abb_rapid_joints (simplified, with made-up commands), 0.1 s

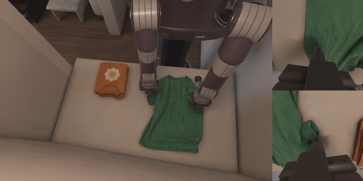R joints -9 29 52 90 0 7 8, 371 -142 31, 1 0 -100, 1 -100 0, 3. L joints -14 49 13 104 0 14 14, 426 97 62, 0 0 -100, 0 -100 0, 4. Torso joints 767. Base. Camera 677 -88 916, -32 -14 -94, -15 98 -9
T_ROB_R: MoveAbsJ [-8.6,29.4,52.4,90.2,-0.2,7.5,8.4], v10, fine, tool0;
T_ROB_R: g_MoveTo 3.3;
T_ROB_L: MoveAbsJ [-14.2,48.9,13.3,103.6,0.0,14.0,14.3], v10, fine, tool0;
T_ROB_L: g_MoveTo 3.8;
Set_torso [767.4];
Set_base [0.0,0.0,0.0];

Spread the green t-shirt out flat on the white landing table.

T_ROB_R: MoveAbsJ [-7.7,28.9,52.4,90.7,-0.4,7.6,7.8], v40, fine, tool0;
T_ROB_R: g_MoveTo 4.4;
T_ROB_L: MoveAbsJ [-13.7,46.8,13.6,105.7,-2.5,13.7,16.2], v100, fine, tool0;
T_ROB_L: g_MoveTo 4.7;
Set_base [-0.1,-0.1,0.0];
